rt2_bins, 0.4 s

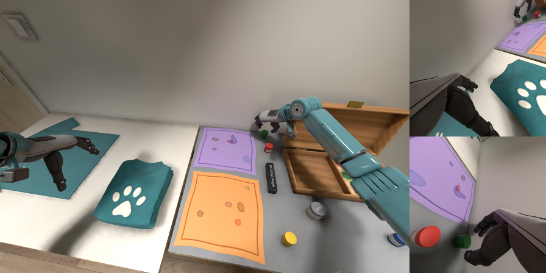R 632 -429 60, 25 -32 -91, 79 61 0, 45, tips 15 17 124, 21 76 125, 4 77 125. L 502 250 170, 0 0 -100, -91 42 0, 96, tips 15 12 123, 21 -106 124, 4 -106 125. Base. Head -14 43. Camera 174 -20 524, 70 -18 -69, -25 -97 0

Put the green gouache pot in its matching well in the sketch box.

0 128 128 109 128 128 128 136 128 128 128 128 128 128 128 128 128 128 128 128 128 128 128 0 128 128 128 128 128 128 128 128 128 128 128 128 128 128
